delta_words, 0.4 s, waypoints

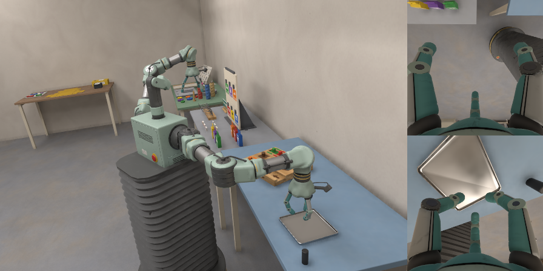R 296 730 942, 0 100 1, -74 1 -67, 45, tips 0 -31 146, 26 15 147, -26 15 147. L -111 432 1953, 0 100 0, 64 0 -77, 142, tips 0 82 147, 71 -41 147, -71 -41 147. Base. Camera 1648, -4 37 93, 99 11 0

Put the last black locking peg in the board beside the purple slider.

R left 34 down 13 near 153 cw 1 open 1t500500500i500500500m500500500 L right 0 tipaway 0 B500500500
